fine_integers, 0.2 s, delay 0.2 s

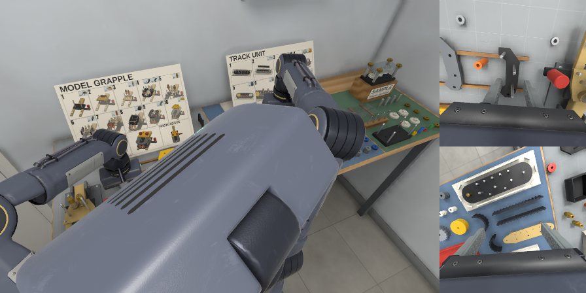R 410 -454 161, 0 0 -100, 34 94 0, 110. L 451 67 45, 0 0 -100, 9 100 0, 42. Base. Camera -67 44 749, 59 -34 -73, -47 -88 4
41033,-45409,16133,5465,30928,55,11000,45070,6729,4517,-1348,-31342,41,4219,0,0,0

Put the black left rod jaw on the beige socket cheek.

41020,-45398,16142,5465,30927,59,11000,44945,6512,2421,-1067,-31342,35,4220,0,1,-1
